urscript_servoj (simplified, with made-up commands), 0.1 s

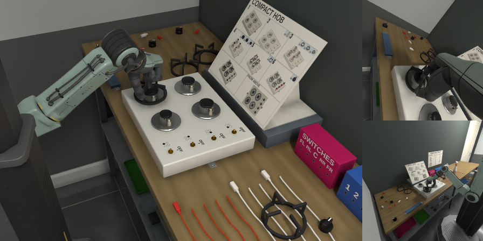R joints 75 -6 129 28 -90 -37, 293 -350 920, 8 -6 -99, 86 -49 10, 17, tips 20 31 148, 21 81 149, 8 54 76, -13 51 67. Torso joints 677. Base. Camera -621 -313 1559, 76 -12 -64, -15 -99 1
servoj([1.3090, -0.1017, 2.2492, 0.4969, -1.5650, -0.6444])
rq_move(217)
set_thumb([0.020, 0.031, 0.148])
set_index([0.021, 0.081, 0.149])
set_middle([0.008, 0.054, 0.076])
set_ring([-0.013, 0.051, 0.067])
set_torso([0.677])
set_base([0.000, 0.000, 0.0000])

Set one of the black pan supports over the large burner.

servoj([1.3121, -0.1117, 2.2376, 0.5003, -1.5432, -0.6567])
rq_move(250)
set_thumb([0.022, 0.055, 0.142])
set_index([0.024, 0.058, 0.142])
set_ring([-0.013, 0.051, 0.068])
set_base([0.000, 0.000, -0.0001])
